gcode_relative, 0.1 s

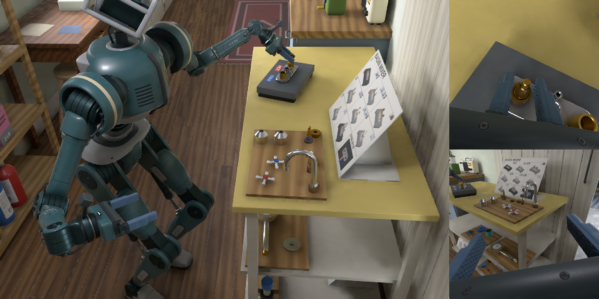R 333 -399 183, 52 85 -7, 84 -50 23, 110. L 355 694 109, 74 21 -64, 27 -96 0, 28. Base. Camera 899 -1010 952, -37 71 -60, 90 44 -5

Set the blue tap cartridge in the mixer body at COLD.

T2 G91 G1 X-0.1 Y0.1 Z10.0 A-0.4 B-0.3 C-0.5 S27.6
